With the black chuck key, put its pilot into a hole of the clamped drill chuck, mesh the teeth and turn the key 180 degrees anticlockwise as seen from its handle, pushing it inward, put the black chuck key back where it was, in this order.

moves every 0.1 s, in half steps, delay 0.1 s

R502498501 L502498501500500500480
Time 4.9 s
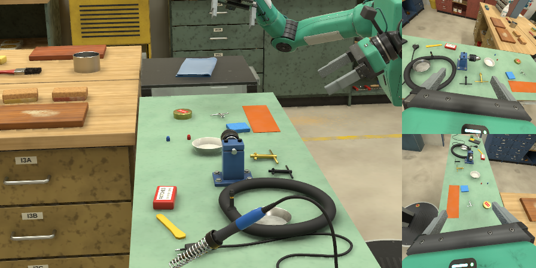C520 R524591757493563423405472486110e575620848 L568598606415553505503495600110e701598584

L500500500496502500500
L498504499487508500500
L495510497477514498500
L493512496470518497500
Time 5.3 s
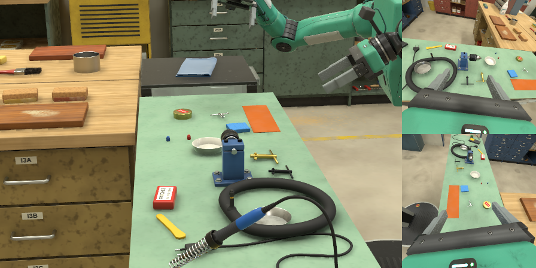C520 R524591756493563423405472486110e575620848 L567599606416553505507501600090e700598583

L491514496468520498500
L491516496467520499500
L491516496467520499500
L491516496466520497500e481498489
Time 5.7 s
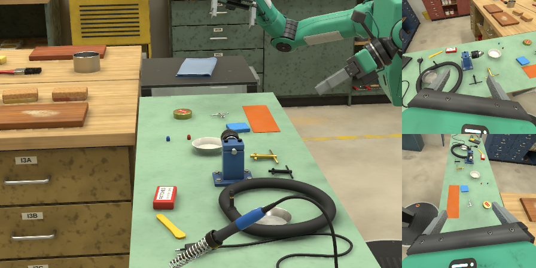C520 R524591756493563423405472486110e575620848 L565603604417556504521524595090e698596582

L489514495466520497500e479496488
L489514495466522497500
L490516497468522498500
L490516497468522498500
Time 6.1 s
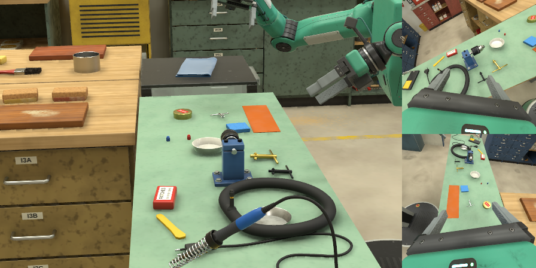C520 R524591756493563423405472486110e575620848 L562606603419558503536545582090e695595580

L490516497469522496500
L490516497469522496500
L489516499468522498500
L489516499468522498500
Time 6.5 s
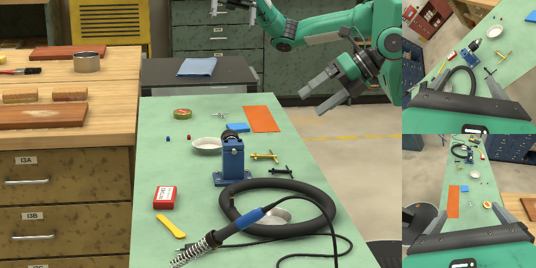C520 R524591756493563423405472486110e575620848 L560610603421561502547559565090e692592578

L489516499469522496500
L489516499469524496500e477498489
L488516497469524496500e481496489
L489516499469524496500e478490489
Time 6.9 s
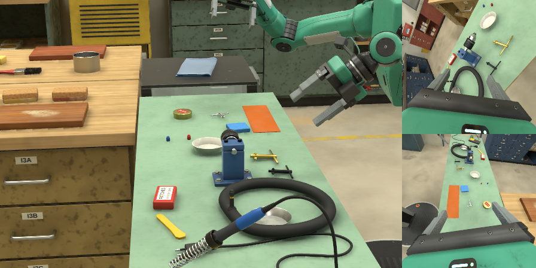C520 R524591756493563423405472486110e575620848 L557614602423563501559571538090e689590577

L488516501469524496500e481488489
L488516501470524497500
L488518501470524497500
L488516501469524496500
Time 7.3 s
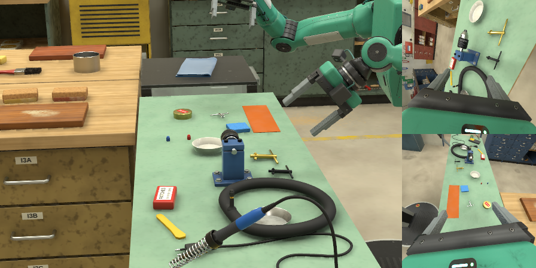C520 R524591756493563423405472486110e575620848 L554618602425566501565575510090e685588575

L490518502469524496500
L493518505470524497500
L495518506470524497500
L496518509471524495500
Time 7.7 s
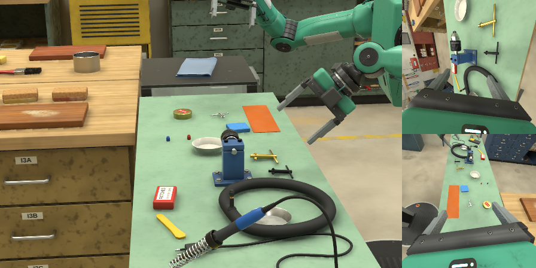C520 R524591756493563423405472486110e575620848 L552623602426568499567572482090e681586573

L496520509471526495500
L497520512470526494500
L498520513471526495500e479500492
L500520513471526495500
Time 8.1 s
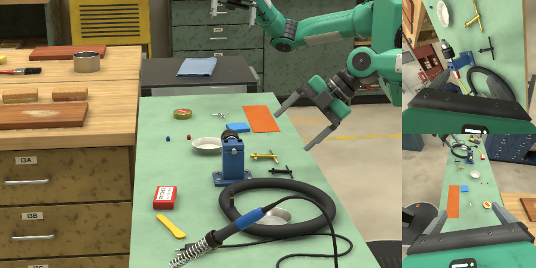C520 R524591756493563423405472486110e575620848 L550627604429570498563563455090e677584572

L502518514471526495500
L503520517471526495500
L505520518471526495500
L505522518471526495500
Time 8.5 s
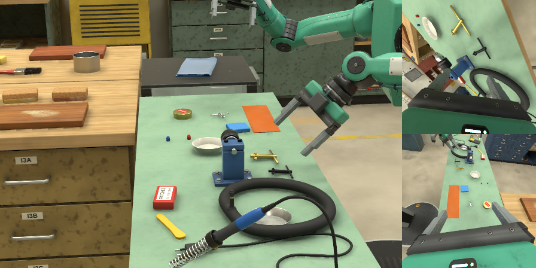C520 R524591756493563423405472486110e575620848 L550632606431572497554549432090e673583571

L505522518471528495500
L504522515472528493500
L505522513472528493500
L503522512474526494500
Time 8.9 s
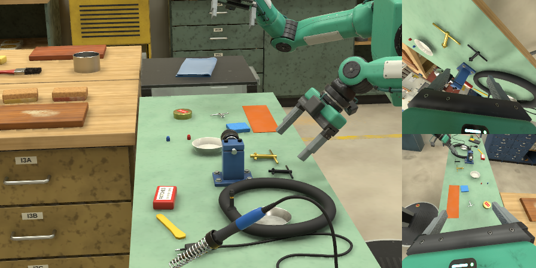C520 R524591756493563423405472486110e575620848 L551637610433574495540531414090e670582570

L502524510474526494500
L500526509474528494500
L501526507476526495500
L500524504478522496500
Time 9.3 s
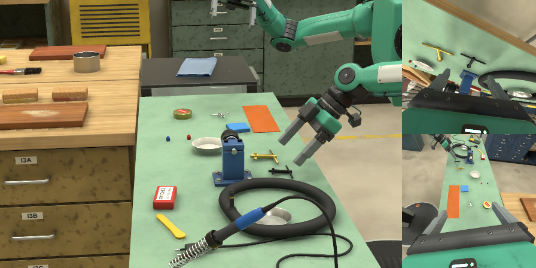C520 R524591756493563423405472486110e575620848 L551643611435576494523512403090e666581569

L500520504482518496500
L501514503488514497500e486508497
L502508501492508498500
hold
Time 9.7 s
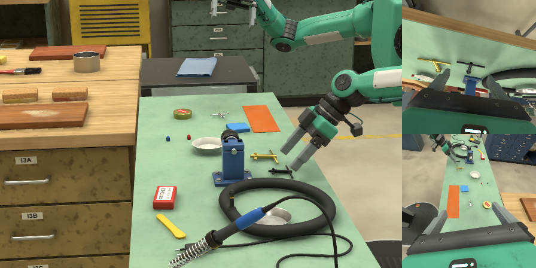C520 R524591756493563423405472486110e575620848 L550647612436577494511501401090e662581568

hold
L503498504
hold
L502500501
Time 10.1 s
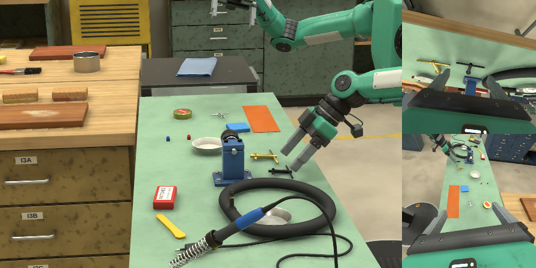C520 R524591756493563423405472486110e575620848 L550647612436577493511500401090e662581568

L502506501
L502510501
L501510503502502501500
L502508501
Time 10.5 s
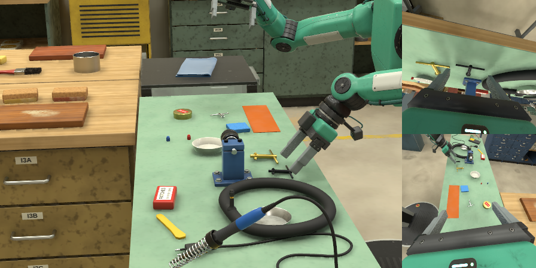C520 R524591756493563423405472486110e575620848 L550649612436577493510500401090e662582568

L502508501
L502510501
L501510503
L502508501
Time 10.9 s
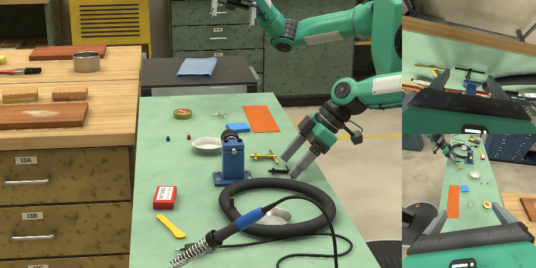C520 R524591756493563423405472486110e575620848 L550652612436577494510501400090e661582568

L502506501
L500506500
L497506501
L497504501
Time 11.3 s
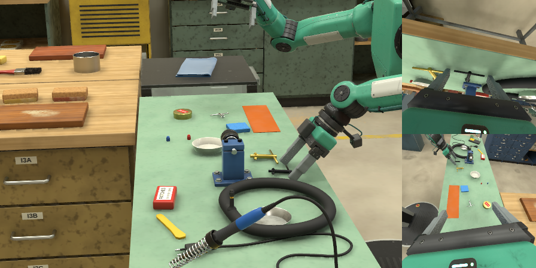C520 R524591756493563423405472486110e575620848 L550653612436577494510500400090e660582568

L502498501
hold
hold
hold
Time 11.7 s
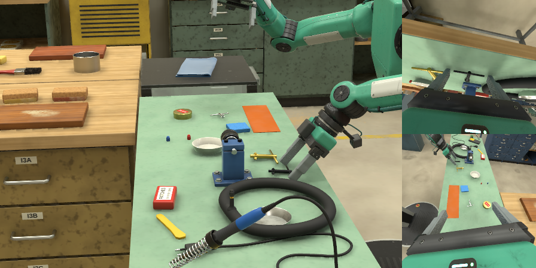C520 R524591756493563423405472486110e575620848 L550653611436577494510500400090e660582568

L501498503
hold
L501498503500500500460
L501498503500500500460
L501498503500500500460
L501498503500500500490
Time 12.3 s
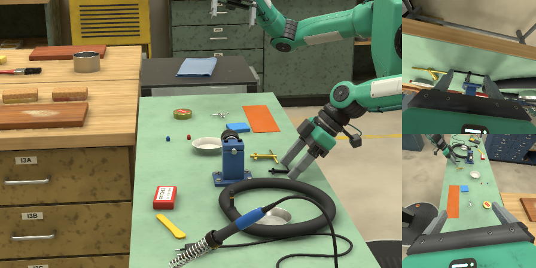C520 R524591756493563423405472486110e575620848 L550653612436577494510500400073e660582568

L504498502500500500490
L504498502499500502490
hold
hold
hold
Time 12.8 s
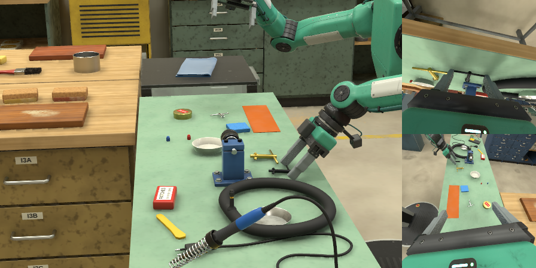C520 R524591756493563423405472486110e575620848 L550653612436576494510500400073e660582568

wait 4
L502496501
hold
hold
hold
L502474501504500497500
L501452503510498494500
L496440503518494486500
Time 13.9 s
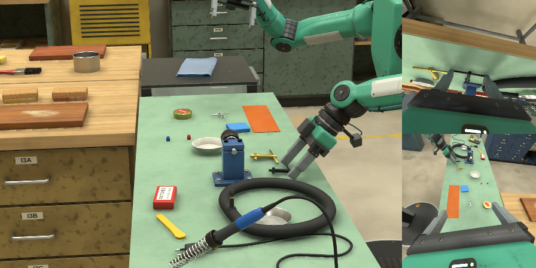C520 R524591756493563423405472486110e575620848 L550652612436577494510501400073e661582568

L494444504527490482500
L488450505530488479500
L486454506531488477500
L484456506530488475500
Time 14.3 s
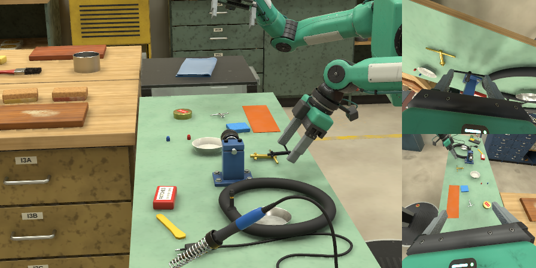C520 R524591756493563423405472486110e575620848 L549640612446584504517516403073e660581568

L484458506528488476500
L483460507528488476500
L482464509528486476500
L482464509527486473500
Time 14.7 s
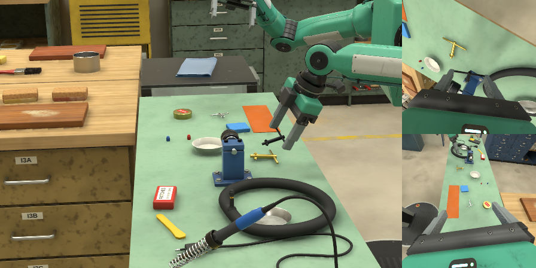C520 R524591756493563423405472486110e575620848 L545632613461590518530531410073e652585567

L483464507525486472500
L483466507525486472500
L481468506525486472500
L480468508523486471500
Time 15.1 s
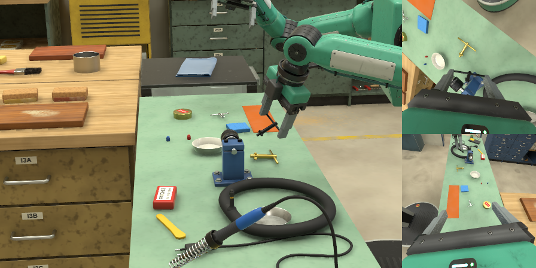C520 R524591756493563423405472486110e575620848 L541625614477592533546540421073e640589566

L482470509521488470500
L482470509521488470500
L480472508521488470500
L480476508520488468500
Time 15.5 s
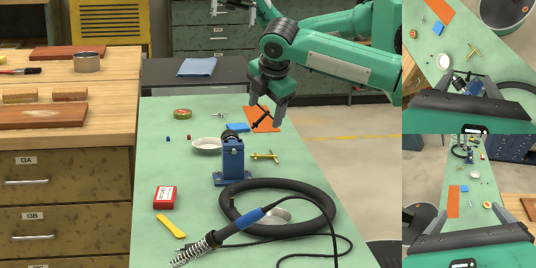C520 R524591756493563423405472486110e575620848 L536619616493588546562540433073e628593568

L480478510518488467500
L480478510518488469500e439506515
L480480510518488469500
L480484510517488466500
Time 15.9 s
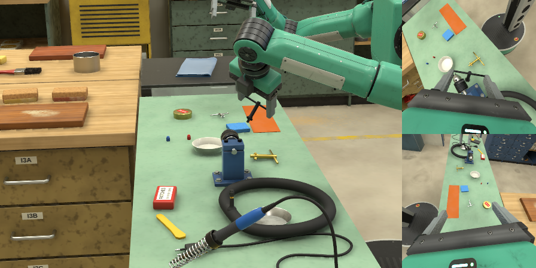C520 R524591756493563423405472486110e575620848 L531615617509581558577532444073e615596571

L479490512515490465500
L477496511515490465500
L477498511515490465500
L480502510513492469500
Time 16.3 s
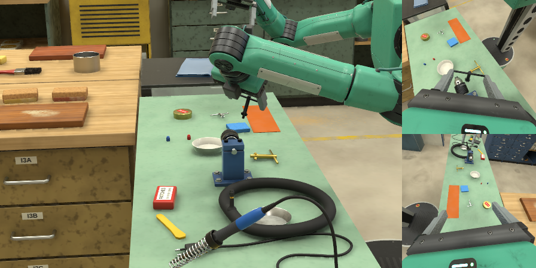C520 R524591756493563423405472486110e575620848 L526613619523569569587517454073e604597575

L482504509511494474500
L487506509508496479500
L492506507505498485500
L496502505
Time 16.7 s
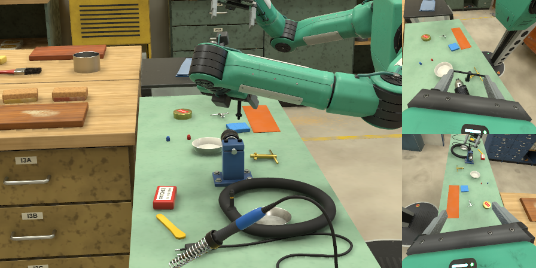C520 R524591756493563423405472486110e575620848 L522614621532558575591503459073e596600579

hold
hold
hold
hold
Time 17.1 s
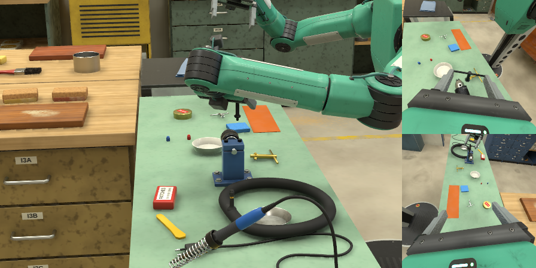C520 R524591756493563423405472486110e575620848 L521614621534556576591500459073e595600580

L492504503
L483508503499500502500
L479512503496500503500
L483510503
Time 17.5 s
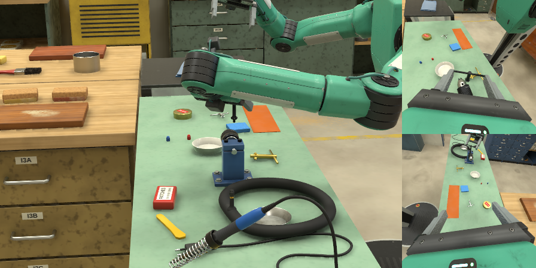C520 R524591756493563423405472486110e575620848 L519616621533556575591501459073e593601581

L490508502
L496508503
hold
hold
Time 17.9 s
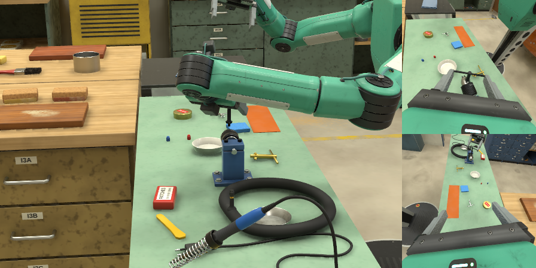C520 R524591756493563423405472486110e575620848 L516618621533558575591501459073e591601582

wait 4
L504496502
hold
hold
hold
L501500503
L501504503
L501508503
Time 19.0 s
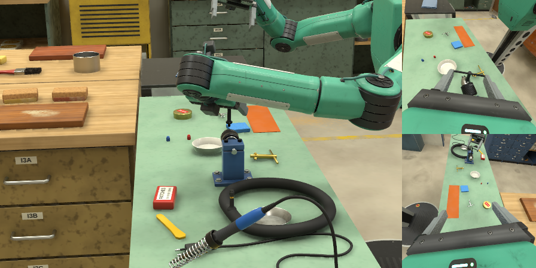C520 R524591756493563423405472486110e575620848 L517618621533558575591501459073e591601582

L503508504
L503506504
L504506502
L504506502
